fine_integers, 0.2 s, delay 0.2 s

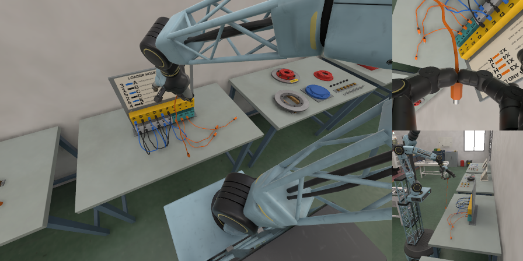R 507 34 520, 43 -20 -88, 77 58 25, 0, tips 0 -12 159, 30 94 177, 0 9 162, -30 93 177. Base. Camera 9 172 914, 57 -25 -78, -41 -91 0
50746,3383,51984,12500,23336,445,0,0,-1245,15891,3034,9372,17679,0,950,16171,-3034,9307,17701,0,0,0

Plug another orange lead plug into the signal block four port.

50742,3385,51999,12503,23337,449,0,0,-134,15184,3034,9361,17688,0,-847,14968,-3034,9331,17689,-8,0,1
